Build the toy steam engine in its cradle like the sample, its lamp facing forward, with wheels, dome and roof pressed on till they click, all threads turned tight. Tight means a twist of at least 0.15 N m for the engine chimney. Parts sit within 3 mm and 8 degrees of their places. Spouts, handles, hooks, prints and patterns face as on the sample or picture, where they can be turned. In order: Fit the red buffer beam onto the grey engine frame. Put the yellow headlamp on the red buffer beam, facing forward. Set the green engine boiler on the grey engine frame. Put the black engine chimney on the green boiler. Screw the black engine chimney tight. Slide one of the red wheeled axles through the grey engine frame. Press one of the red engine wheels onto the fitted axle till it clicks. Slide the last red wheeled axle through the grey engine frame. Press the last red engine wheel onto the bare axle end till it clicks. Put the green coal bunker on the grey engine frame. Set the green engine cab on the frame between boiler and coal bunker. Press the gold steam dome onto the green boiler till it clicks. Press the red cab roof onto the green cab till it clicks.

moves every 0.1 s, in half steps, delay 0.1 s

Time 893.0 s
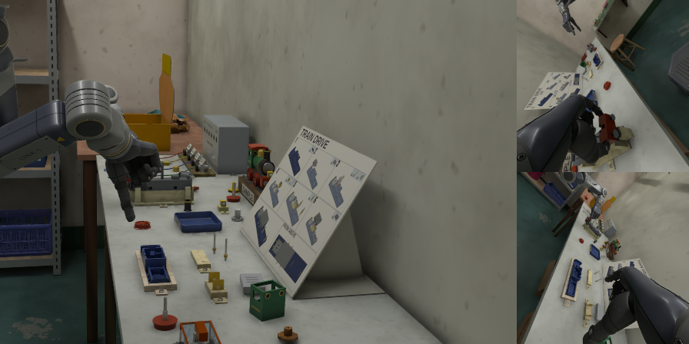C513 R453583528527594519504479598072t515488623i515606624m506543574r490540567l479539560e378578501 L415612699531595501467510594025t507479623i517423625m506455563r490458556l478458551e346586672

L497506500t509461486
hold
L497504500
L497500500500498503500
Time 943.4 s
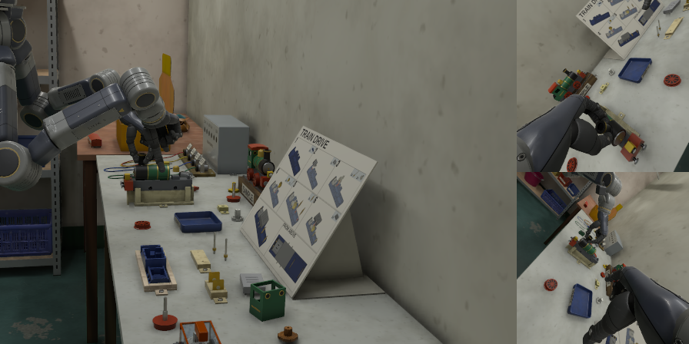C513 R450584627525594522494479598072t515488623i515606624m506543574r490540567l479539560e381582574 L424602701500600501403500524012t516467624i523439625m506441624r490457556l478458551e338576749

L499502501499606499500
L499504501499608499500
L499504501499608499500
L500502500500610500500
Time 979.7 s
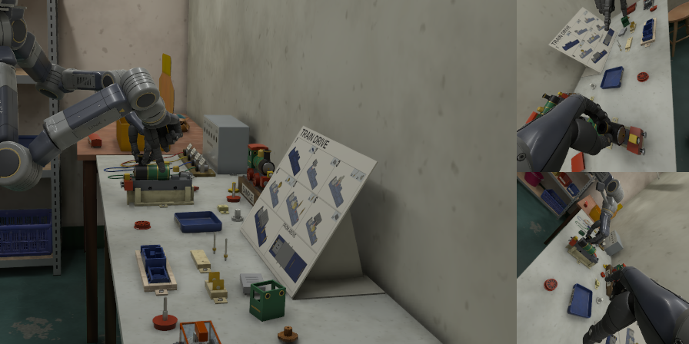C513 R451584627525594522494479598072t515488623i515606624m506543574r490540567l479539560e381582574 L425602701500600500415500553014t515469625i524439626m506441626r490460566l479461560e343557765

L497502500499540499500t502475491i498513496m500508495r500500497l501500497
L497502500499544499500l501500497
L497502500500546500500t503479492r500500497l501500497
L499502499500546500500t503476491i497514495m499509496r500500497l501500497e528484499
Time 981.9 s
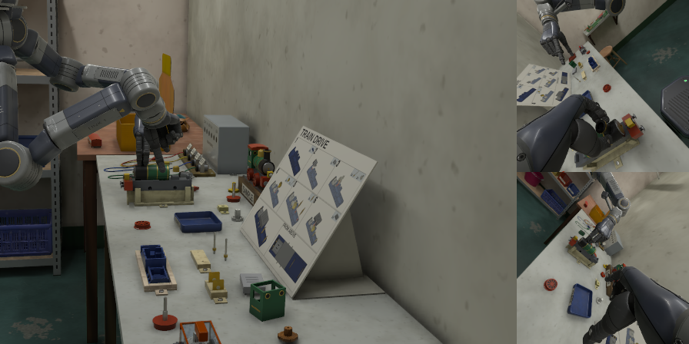C513 R451585627525594522494479598072t515488623i515606624m506543574r490540567l479539560e381582574 L424603702501600500474500597021t514471624i524435626m506436625r490459558l478459552e353551765

L497496500500432500500r500501504l501502503e453524502
L496496499500420500500r499500504l501502503e450542491
L496496499500414500500r500500502l501501503
L499496499501412499500r500500502
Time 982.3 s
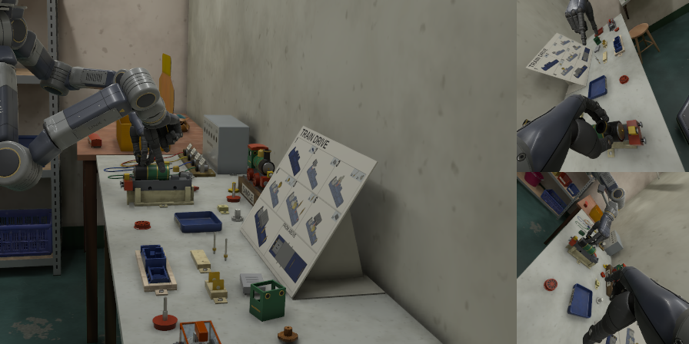C513 R451584627525594522494479598072t515488623i515606624m506543574r490540567l479539560e381582574 L424602702499600500432499573024t515473624i524433626m506434625r490459563l479462556e345555766

L501498499501410499500r500500502l500500501
L501498499500404500500l500500501
L500498500500396500500
L500500500503394500500l500499501
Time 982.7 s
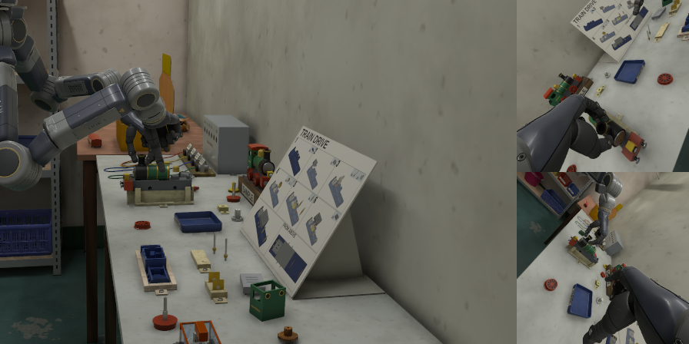C513 R451584627525594522494479598072t515488623i515606624m506543574r490540567l479539560e381582574 L424602701500600500401500513024t515473624i524434626m506434626r490459566l479462558e342567757

L499500499503400500500e564540425
L496500499501414501500
L497502500501436501500
L497502500501466501500
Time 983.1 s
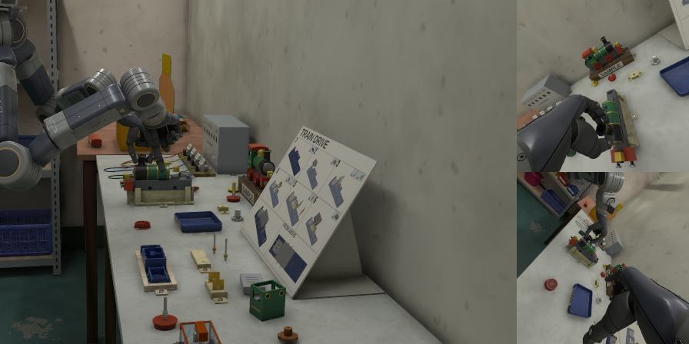C513 R451585627525594522494479598072t515488623i515606624m506543574r490540567l479539560e381582574 L425601701500600499418500443024t515473624i524434626m506434626r490459566l479461559e352577741

hold
hold
hold
hold
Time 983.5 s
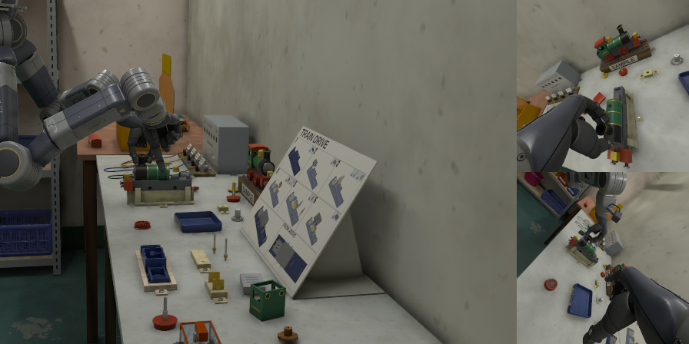C513 R451584627525594522494479598072t515488623i515606624m506543574r490540567l479539560e381582574 L425602701500600500428500431024t515473624i524434626m506434626r490459566l479461559e356578737

L497500500500506500500t500499501i500503500m500502500
L497500500500514500500t500496501i500506500m500505500
L499500501500532500500t500495500i500506500m500505500e479492527
L497500503500552500500t500498499i500502499m500501499
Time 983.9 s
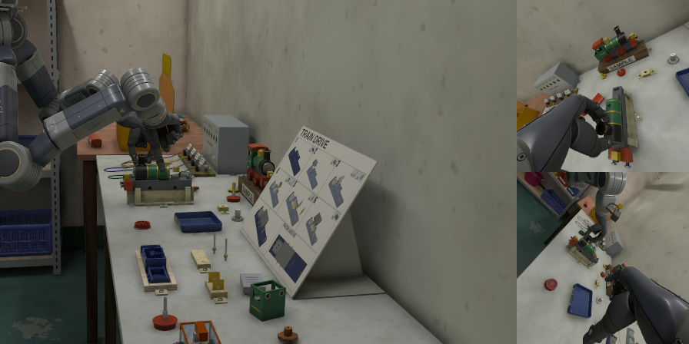C513 R451585627525594522494479598072t515488623i515606624m506543574r490540567l479539560e381582574 L424602701500600500424500435021t515472625i524436626m506436626r490459566l479461559e355578738

L497500503500576500500t500494498i500503499m500503499r500500499l500500499e447480558
L499500501500594500500t500493498i500503499r500500497l500500497
L497500503500600500500t500494499e453446577
L497500503499602499500r500500497l501499497
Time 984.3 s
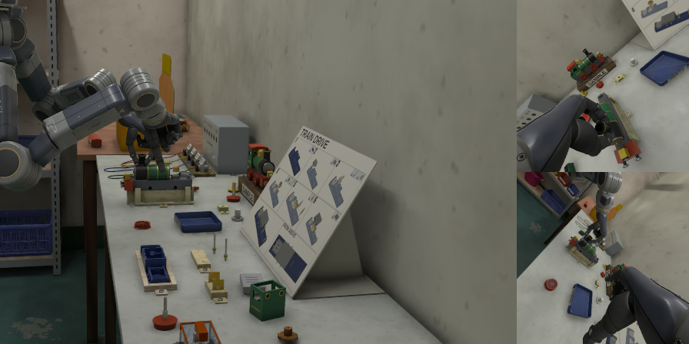C513 R450585627525594522494479598072t515488623i515606624m506543574r490540567l479539560e381582574 L424602701499600501401499484014t516468624i524440625m506439625r490459565l478461558e345573750

L499500501497598500500r500500497l501499498
L499500501499592501500t499495499l501499498
L500500503500590500500r500499498l500499498
L501500501499588499500
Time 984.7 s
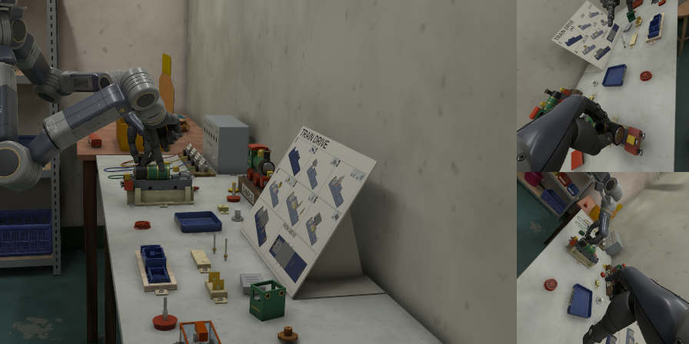C513 R451584627525594522494479598072t515488623i515606624m506543574r490540567l479539560e381582574 L424602701499600501417499555013t516467624i524440625m506439625r490459561l479460555e343557765

L501500501497590500500
L501500501499598501500
L503500500500604500500
L504500499500604500500
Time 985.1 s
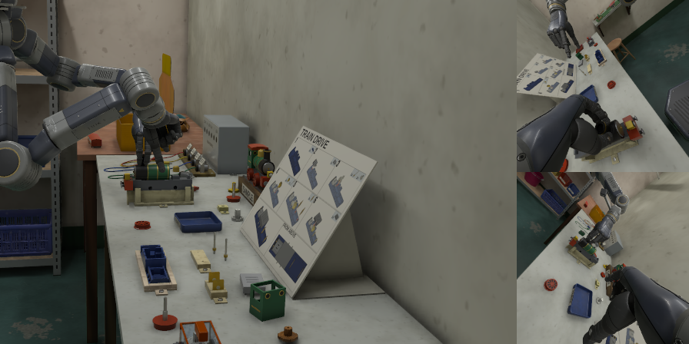C513 R450584627525594522494479598072t515488623i515606624m506543574r490540567l479539560e381582574 L424602702500600501472499596013t517467624i524440625m506439625r490458560l479459554e353550766

L501498499499604501500e597470457
L501498499499604501500t495497499i499504499m500502499r500500499
L500498497500604500500
L500498497501604501500e585466435
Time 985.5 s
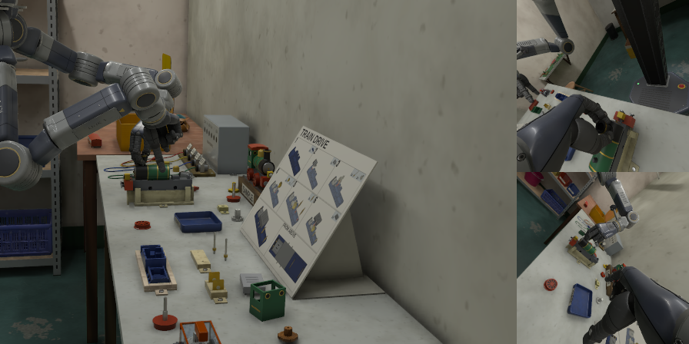C513 R451584627525594522494479598072t515488623i515606624m506543574r490540567l479539560e381582574 L425602702501600500539500592012t519466624i524439626m506439625r490458560l479459554e373545757

L500498497501596501500
L500498497501582501500
L499498499501558501500e535478461
L497498500500528500500m501499501
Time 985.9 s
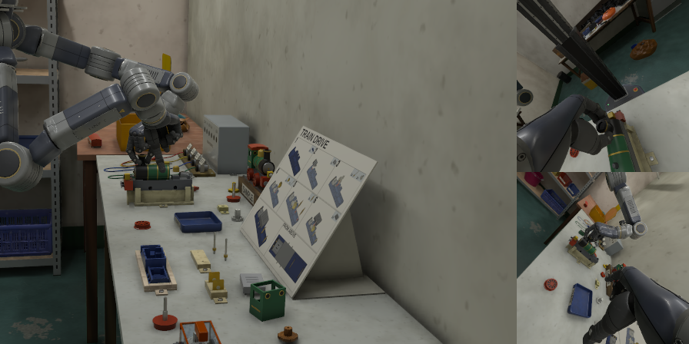C513 R451585627525594522494479598072t515488623i515606624m506543574r490540567l479539560e381582574 L425602701500600499594500535013t517467624i524438626m506441624r490459559l479459553e387539744

hold
hold
Lm500499500
Lt499498499i500504499
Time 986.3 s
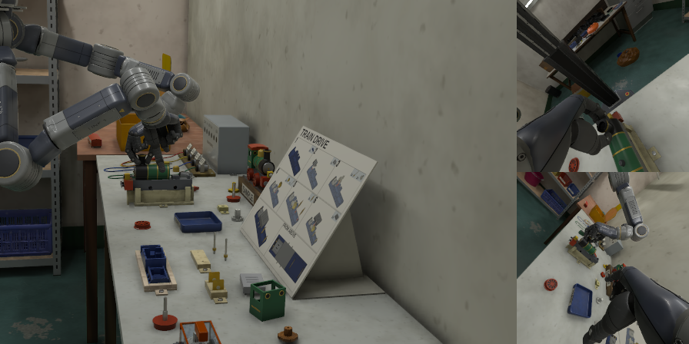C513 R451584627525594522494479598072t515488623i515606624m506543574r490540567l479539560e381582574 L425602701500600499597500524013t515467624i524437626m507441625r490459559l479459553e389537742

L499498501501498499500t501500500i500501500m499500500
L499498501501486499500t500502500i500499500m500499500
L499498501500464500500t500503500i500497500m500497500
L497498500500440500500t500504500i500497499m501496500
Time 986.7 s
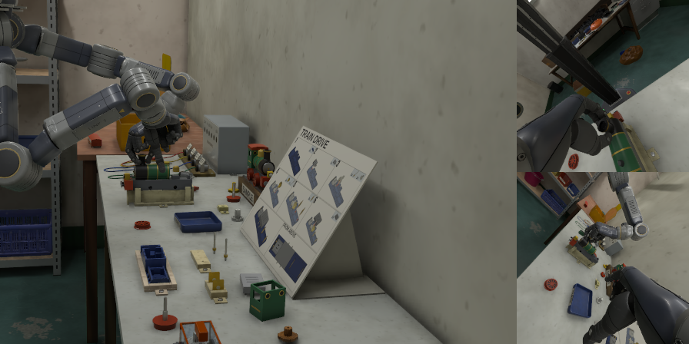C513 R451585627525594522494479598072t515488623i515606624m506543574r490540567l479539560e381582574 L425602701500600500595500532015t515468624i524436626m506440625r490459559l479459553e388538743

L496498501500418500500t500504500i500496499m500495500r500500501l500501501e451522548
L496498504499406499500i499498499m500496500r500502503
L496498501499404499500t500502500r500502503l500501502e425528558
L496498501500402500500i500501500r500502503
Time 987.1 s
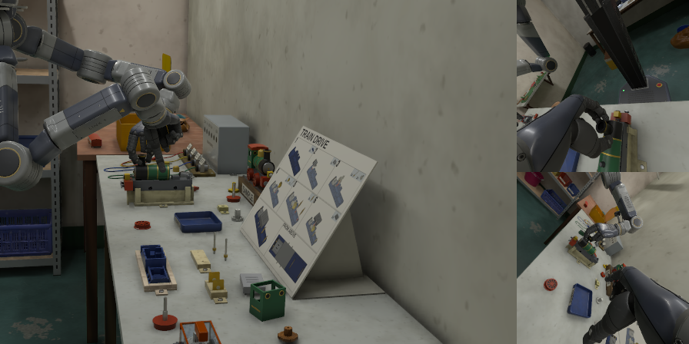C513 R451585627525594522494479598072t515488623i515606624m506543574r490540567l479539560e381582574 L425602702501600500557500582024t515472624i524432625m507434625r490460561l478460554e378543753

L497498500500402500500r500500502l500500502e415528545
L497498500499402499500r500500502
L496498499500402500500l500500502e419520530
L496498499500404500500r500500502
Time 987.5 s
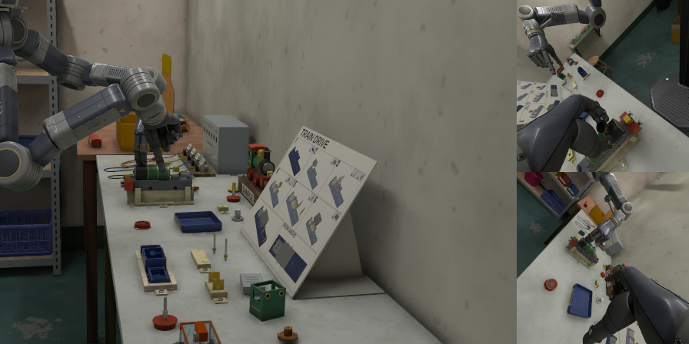C513 R451584627525594522494479598072t515488623i515606624m506543574r490540567l479539560e381582574 L425602702501600501495499600025t515473624i524433625m507433625r490461564l478460556e359549764

L499498499499410499500l500500502
L497498497499416499500r500499501e452528498
L497500497500424500500l501501502e464544482
L499500499500438500500
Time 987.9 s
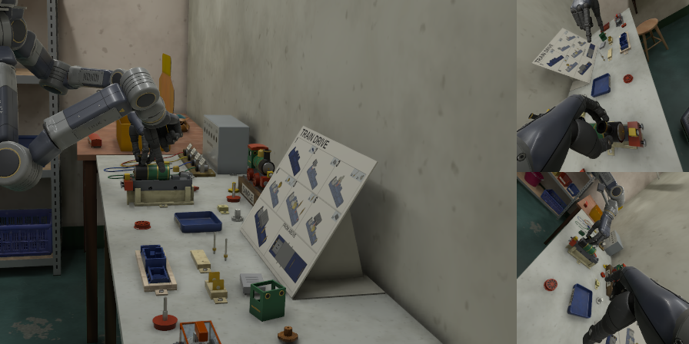C513 R451584627525594522494479598072t515488623i515606624m506543574r490540567l479539560e381582574 L424602701500600500427500569025t515473624i524433625m507433625r490460566l478460559e345553767

L500498500500464500500
hold
L499500501
hold
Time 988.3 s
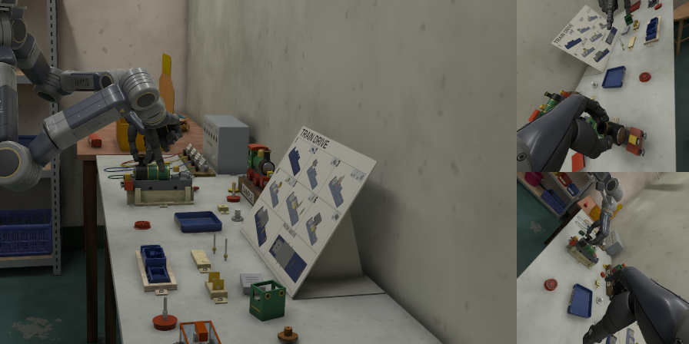C513 R451585627525594522494479598072t515488623i515606624m506543574r490540567l479539560e381582574 L425601701500600500414500550025t515473624i524433625m507433625r490460566l479461560e342559764

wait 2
Lt500496500i500505500m500504500
hold
L499500499500504500500t500496500i500505500m500504500
L499500499500510500500t500497500i500505500m500504500
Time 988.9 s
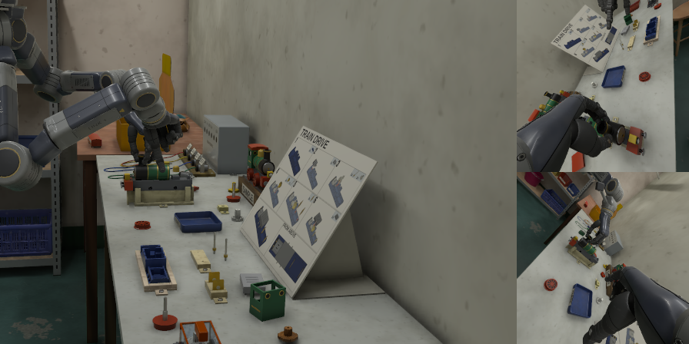C513 R451585627525594522494479598072t515488623i515606624m506543574r490540567l479539560e381582574 L424602702500600500414500551018t515470624i524437625m507437625r490460566l479461560e342559764

L497500500500520500500t500497500i500505500m500504500
L497500500500532500500t500501500i499500500m500504500
L497502500500540500500t500499500i499502499m499500500
L497502500500544500500t501488496i498507497m499504498r500500499l500500499
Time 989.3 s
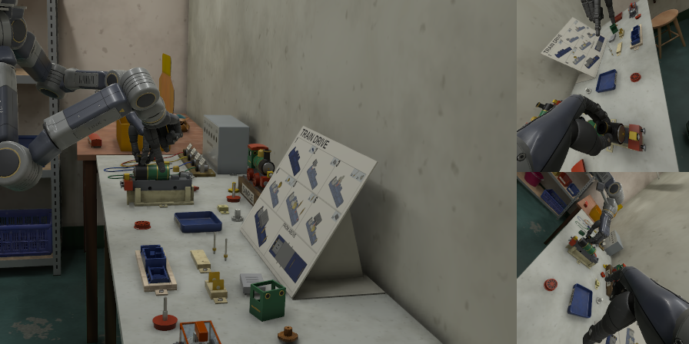C513 R451584627525594522494479598072t515488623i515606624m506543574r490540567l479539560e381582574 L424602701500600501425500567015t515470624i524439626m507441625r490460566l479461560e343556766

L497502500500546500500t502476492i498513496m499508496r500500497l500500497
L499502499500546500500t503470487i497517494m500512494l501500497
L497502500500544500500t502471488r500500497
L497502500500540500500t500472488i497519493r500500497l501499497
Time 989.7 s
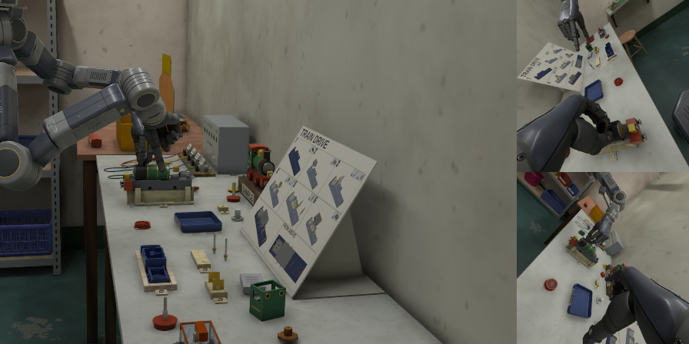C513 R451584627525594522494479598072t515488623i515606624m506543574r490540567l479539560e381582574 L425602701500600500452500588010t518466624i524439626m506442624r491460563l479461557e348553766

L496502499500536500500t498473488e528490497
L496502499500532500500t497473488i497520492m499510495r500500497l500500498
L496502499500520500500t496473488m499509496r499500497l500500498
hold
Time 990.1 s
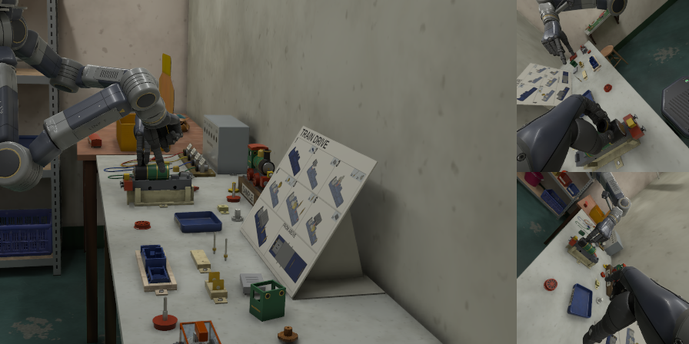C513 R451585627525594522494479598072t515488623i515606624m506543574r490540567l479539560e381582574 L425602701501600500475501597009t520465624i524439626m505444623r491460560l479461554e354551765

hold
Lt496479492i498515495m500505498r500499499l500500499
Lt498493498i499505499m500502499l501500500
Lt500501500i500499500m500499500r500500501l500500501
Lt500502500i500498500m500498500
Lt499503500i500497500m500496500
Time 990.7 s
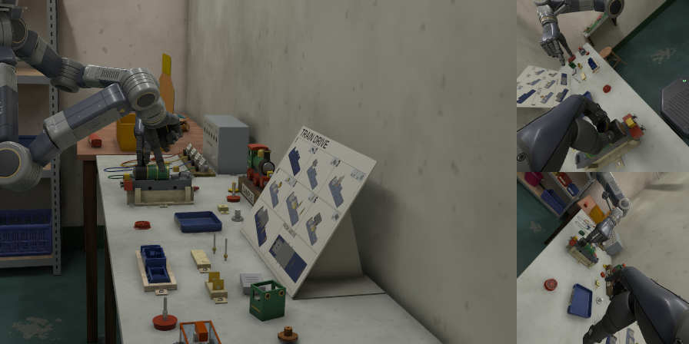C513 R451585627525594522494479598072t515488623i515606624m506543574r490540567l479539560e381582574 L425602702501600499476501597011t520467624i524438626m505445624r490460558l479460553e354551765

Lt499504500i500496500m500495500
L496500499t497505500i500496499m501491501r500500502l500500502
Lt496503500i500498499m501489502r500500504l501501503
Lm502490502r500500504
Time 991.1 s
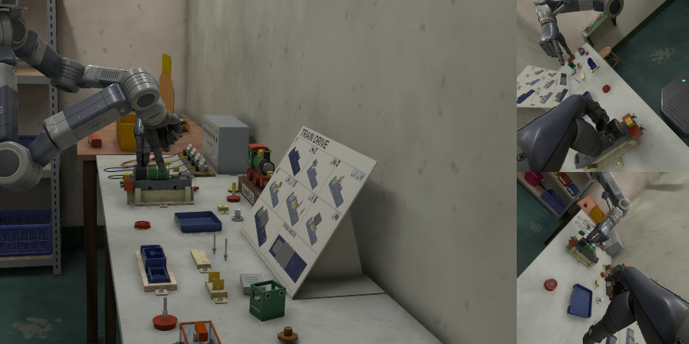C513 R451585627525594522494479598072t515488623i515606624m506543574r490540567l479539560e381582574 L424603701500600500477500597022t519472624i524433626m505437624r490460560l478460555e354551765

Lm501497501r500499503l501501503
Lt499501500m500501500r500500502
L497498500501498501500r500500502
L497498500501492501500t499500500r500500502l500500501
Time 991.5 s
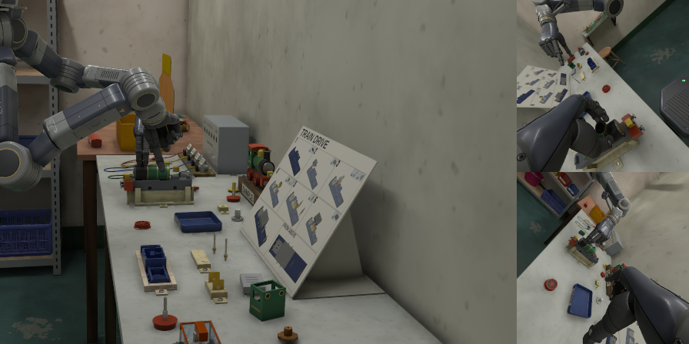C513 R451584627525594522494479598072t515488623i515606624m506543574r490540567l479539560e381582574 L424603701500600500476500597025t516473624i524433625m506432625r490460564l479462558e354551765

L497498500503472500500
L497498500501452499500l500499501
L497496500500446500500e466502509
L497496500500446500500
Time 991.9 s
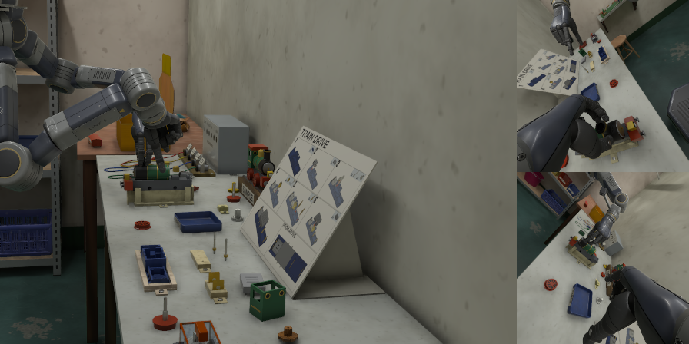C513 R451585627525594522494479598072t515488623i515606624m506543574r490540567l479539560e381582574 L424602701500600501452499588025t515473624i524433625m506433625r490460566l479461559e350552766

L497498500501442499500
L497500497500442500500
L497498497499462499500
hold
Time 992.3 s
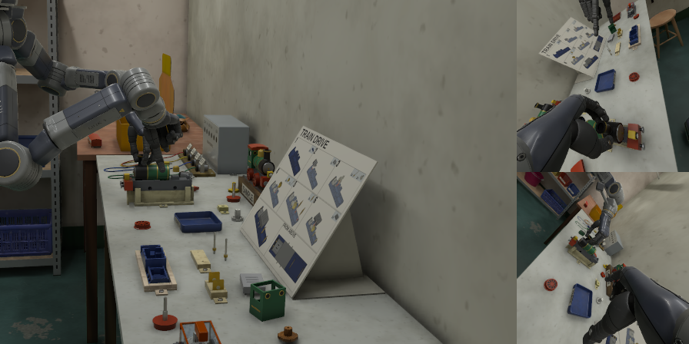C513 R451585627525594522494479598072t515488623i515606624m506543574r490540567l479539560e381582574 L424602701500600501421499562025t515473624i524433625m506433625r490460566l479461559e344554767

hold
L500500500
Lt500497500i500504500m500503500
Li500505500m500504500
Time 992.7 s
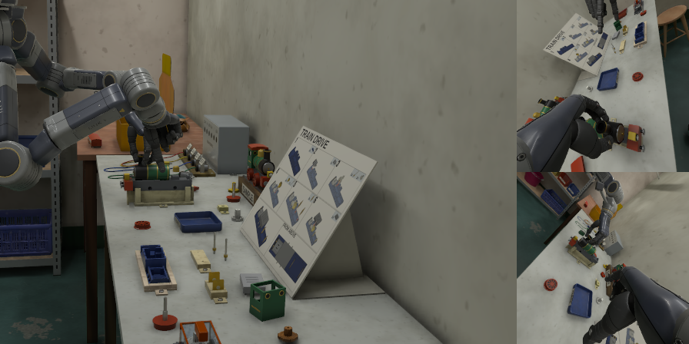C513 R451585627525594522494479598072t515488623i515606624m506543574r490540567l479539560e381582574 L424602701500600501420499560025t515473624i524433625m506433625r490460566l479461559e343555766

Lt500497500i500505500m500504500
Lt500497500i500505500m500504500
Lt500497500i500505500m500504500
Lt500497500i500505500m500504500
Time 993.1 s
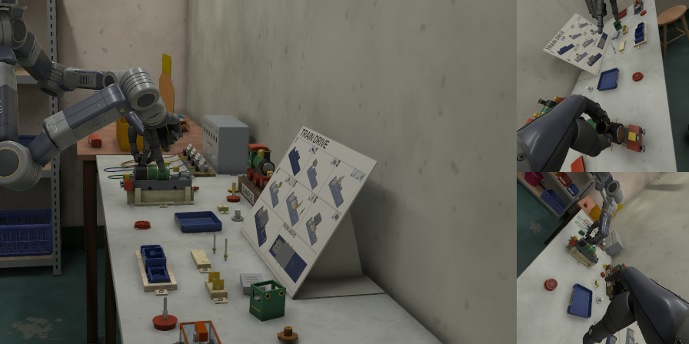C513 R451584627525594522494479598072t515488623i515606624m506543574r490540567l479539560e381582574 L424602701500600501420499560016t515469624i524439626m506438625r490460566l479461559e343555766

Lt500502500i499500499m500504500
Lt500496499i499504499m500502499
Lt501483495i498509497m500506497r500500498l500500498
Lt502477492i498512496m500508496r500500497
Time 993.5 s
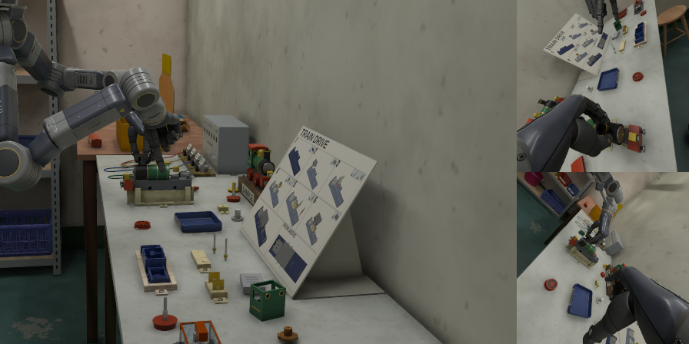C513 R451585627525594522494479598072t515488623i515606624m506543574r490540567l479539560e381582574 L424602701500600501420499560014t515469624i524441625m506441625r490460566l479461559e343555766

Ll501500497
L497498500500502500500i498512496m500509496r500500497
L497500500500508500500r500500497l501499498
L497500500500518500500l501500498
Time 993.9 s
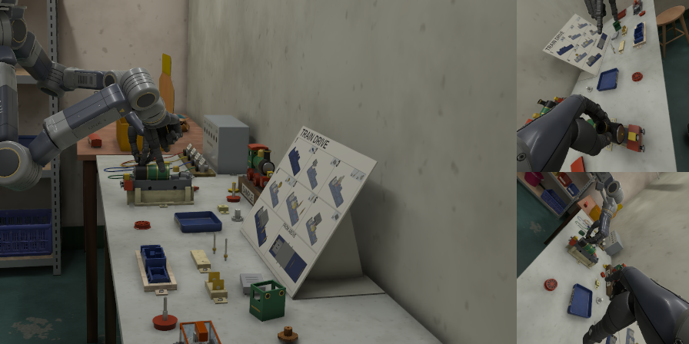C513 R451585627525594522494479598072t515488623i515606624m506543574r490540567l479539560e381582574 L424602701500600501421499561011t516467624i524441626m506441625r490460562l479461556e343555766

L497502500500528500500r500500497l500500498
L496502499500536500500t501477491i497514495m499511495l500500498
L496502499500538500500t501474490i496516494m499512495r500499497l500500498
L496504499501540501500t500472488i496518493m499512494l500499498e526486502
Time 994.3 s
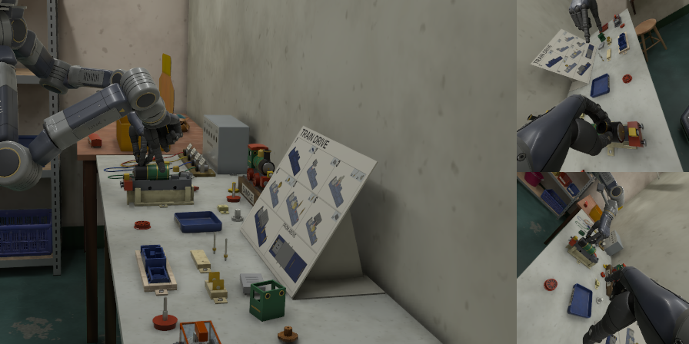C513 R451585627525594522494479598072t515488623i515606624m506543574r490540567l479539560e381582574 L424602701500600501433500575011t517467624i525440626m506442625r490460559l479460554e345553767

L496504499500540503500
L494504500499538501500r499499499l500499499
L494504500500536500500t497473488r499499499l500499499
L493504499501534501500
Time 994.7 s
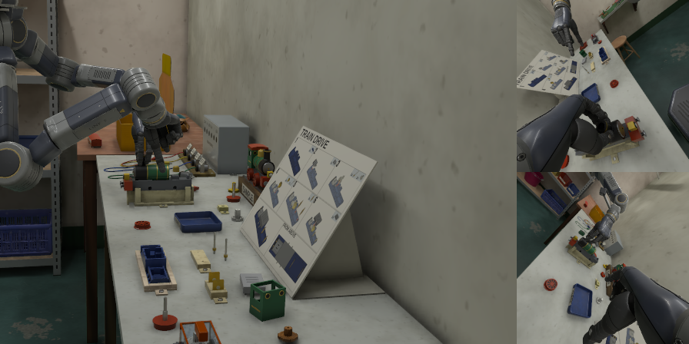C513 R451585627525594522494479598072t515488623i515606624m506543574r490540567l479539560e381582574 L425602702501600500460500592009t521466624i524440626m505443624r490459557l479459552e350551767

L494504500501528501500t494473488i497519492m500509495r500499499l500499499
L494504500501518501500
hold
L494504500
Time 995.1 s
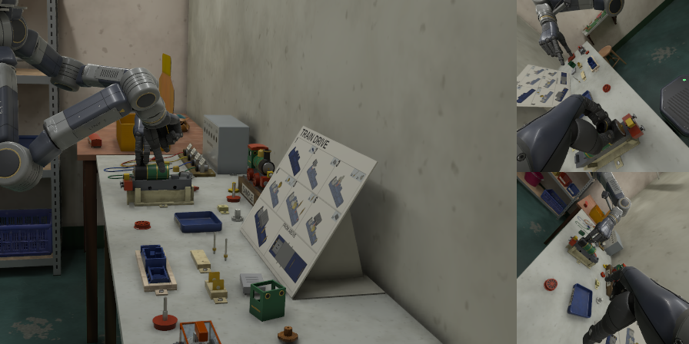C513 R451585627525594522494479598072t515488623i515606624m506543574r490540567l479539560e381582574 L424602701501600501476500597008t521466624i526441626m505444624r490458556l478458551e354550766

Lt492473488i495517493r500499500
L497498500500500500500
hold
L497500500
Lt491473488
Lt493477490i496516494m501508496
Lt496490497i498507498m500503499
Lt500501500i501500500m500499500
Lt500502500i501499500m500498500
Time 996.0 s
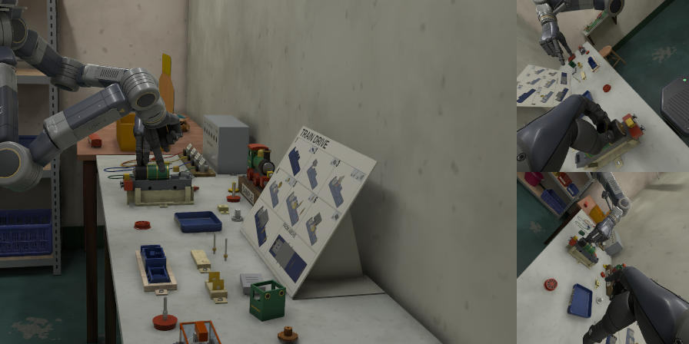C513 R451585627525594522494479598072t515488623i515606624m506543574r490540567l479539560e381582574 L425602701501600501476500597010t520466624i524439626m505444624r490457556l478458551e354550765

Lt499503500i500497500m500497500
Lt499504500i500496499m500496500
Lt497508500i500491499m500489501r500502503l500501503
Lt496506500i499493499m501487501r500503504
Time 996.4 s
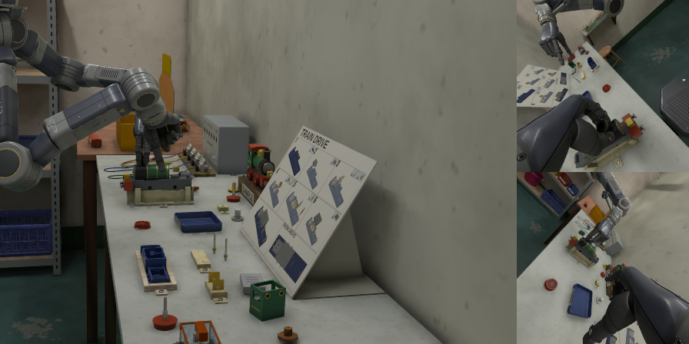C513 R451585627525594522494479598072t515488623i515606624m506543574r490540567l479539560e381582574 L424602702501600501476500597014t521469624i525437626m505442624r490457556l478458551e354550765

Li499496500m501488501r500502507l501502506
Lt497501501i499500500m501496501l500501503
Lm501501500r500500504l500500503
Lr500500502l500500502
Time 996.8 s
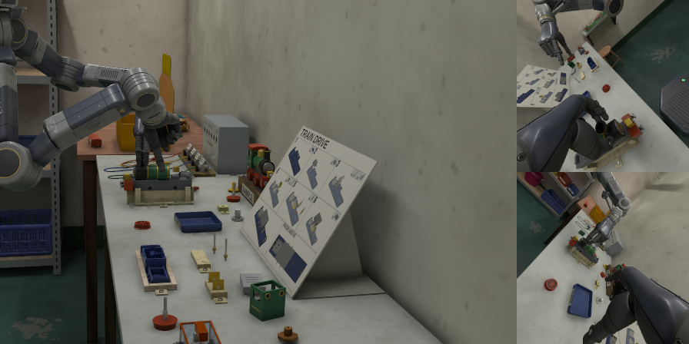C513 R451584627525594522494479598072t515488623i515606624m506543574r490540567l479539560e381582574 L424602702501600501476499597032t517475624i524430625m506428625r490460563l478460556e354550765

Lt499500500m500502500r500500502
hold
Lr500500501l501500501
Lt500497500i500503500m500502500l501501501
L497500500500492500500t500496499i500502500
L496502499500480503500t500498500
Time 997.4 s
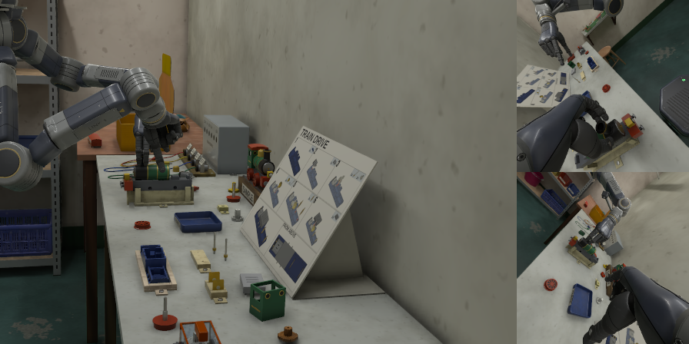C513 R451584627525594522494479598072t515488623i515606624m506543574r490540567l479539560e381582574 L424602702501600501476500597029t515475625i524431625m506431625r490460566l479460559e354550765

L496500499499466501500t500497499i500502499m500502499
L499498499500452500500t500501500i500501500m500501500
L497498500501456499500t500497500i500502500m500502500e476498508
L497498500501466499500t500493498i499503499m500503499r500500498l500499498
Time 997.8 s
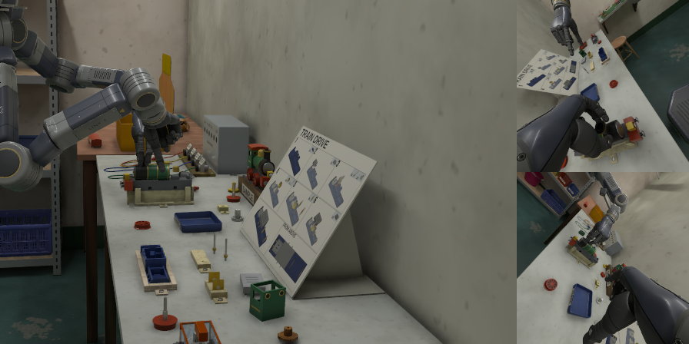C513 R451585627525594522494479598072t515488623i515606624m506543574r490540567l479539560e381582574 L424603701499600501453499588023t515472624i524433625m506433625r490460566l479461559e349552767

L499498499500460500500t500501500i500501500m500501500r500500501l500500501
L499500499500446500500i500499501m500499501r500500501l500500501
L497500500500460500500i500498501
L499498499499484499500m500499500
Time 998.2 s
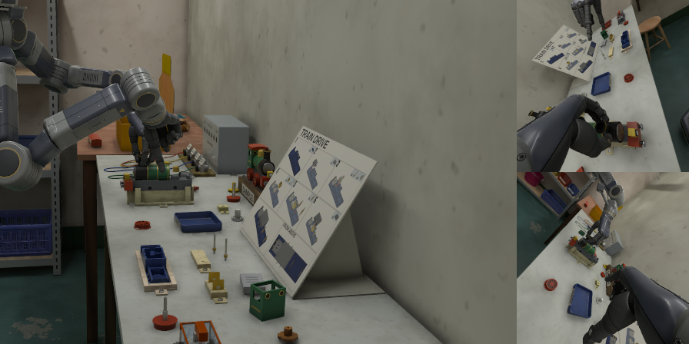C513 R451585627525594522494479598072t515488623i515606624m506543574r490540567l479539560e381582574 L424603701499600501426499568021t515471624i524434625m506434625r490460566l479461559e345553767

hold
hold
L497498500t500498500i500503500m500502500
Lt500496500i500505500m500505500
L497498500501502499500i500505500
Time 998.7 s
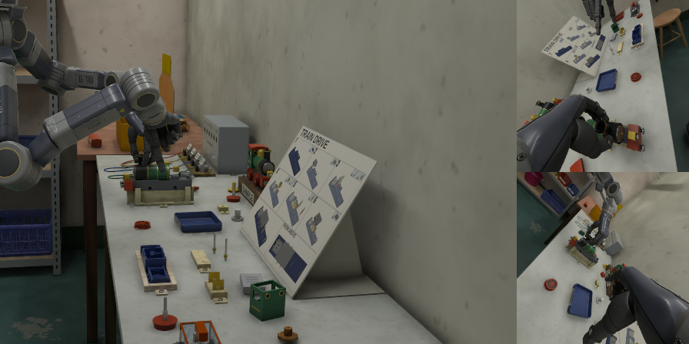C513 R451585627525594522494479598072t515488623i515606624m506543574r490540567l479539560e381582574 L424602701500600500422500562023t515472624i523434626m506434625r490460566l479461560e344554767

L499500499500506500500t500496500i500506500m500505500
L499500499500516500500t500497500i500506500m500505500
L499500499500526500500t500501500i500501499m500501500
L499502501500534500500t501486496i499507497m500506497r500500498l500500499
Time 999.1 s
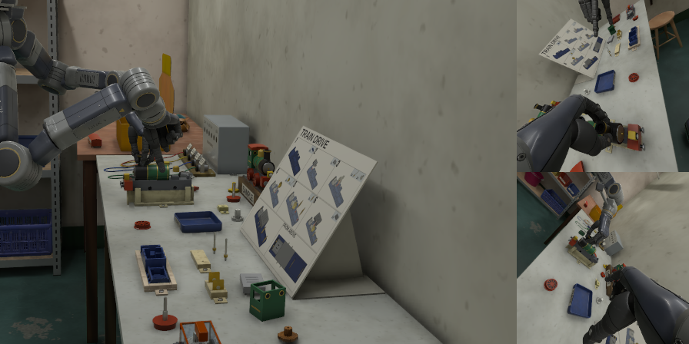C513 R451584627525594522494479598072t515488623i515606624m506543574r490540567l479539560e381582574 L424602701500600500426500567014t515469624i524440626m506439626r490460566l479461560e344553767

L497502500500538500500t503471488i498514494m499512494r500500497l500500497
L497500500500540500500t504462481i497519492m499516491l501500497e524486501
L497500500500538500500t503465482i496519492r500500497
L499500499500536500500t501465482i495521491m499518491r500500497l501499498
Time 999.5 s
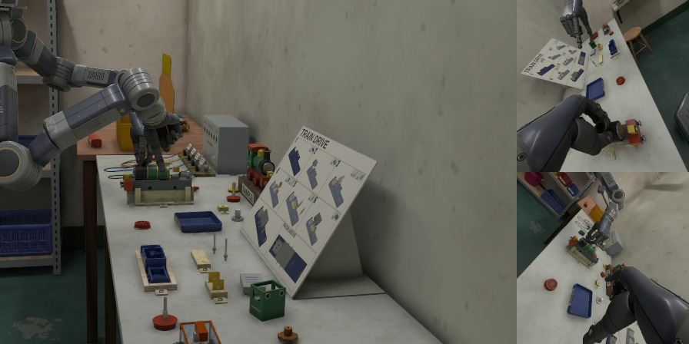C513 R451585627525594522494479598072t515488623i515606624m506543574r490540567l479539560e381582574 L424603701500600501447500585010t518466623i525440625m506441625r490460564l479461557e348550768

L497500500500534500500r500500497l500500498
L499500501500530500500t499466483r500500497l500500498
L499500501500524500500i498523490m504514492r500500497l500500498
L500500500500514500500t497470485i499522491m505511494l500499498
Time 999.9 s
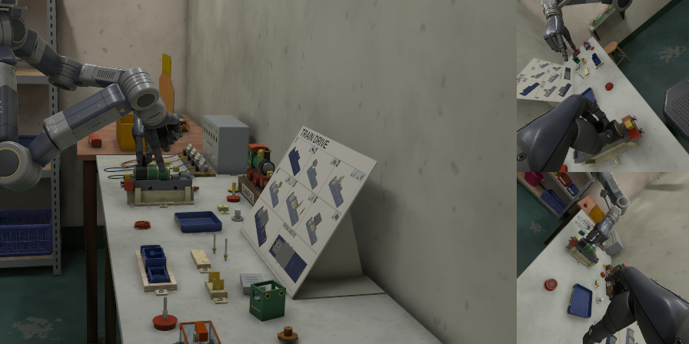C513 R451584627525594522494479598072t515488623i515606624m506543574r490540567l479539560e381582574 L424603701500600500468500595007t519464623i521439625m501445623r490460561l479460555e353550766

Lt496473487i497520492m504510495r500499497l500499498
L496500499501502501500t493471486i494519492m501510495l500499498
Lt493468484i496523490m500511494
Lt495474489i497518493m500509495
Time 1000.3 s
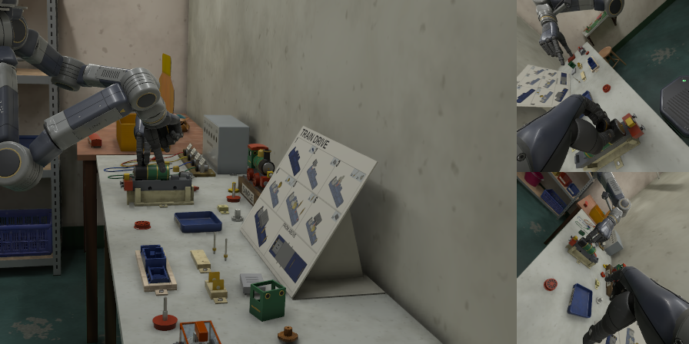C513 R451585627525594522494479598072t515488623i515606624m506543574r490540567l479539560e381582574 L425603702500600500476500597008t522465623i523439626m505444624r490459558l479460552e355550766

Lt497491497i498506498m500503498
Lt500501500i497498500m500499500r500500501l500500501
Lt500502500i499497500m500498500
L496500499t500503500i499496500m500497500
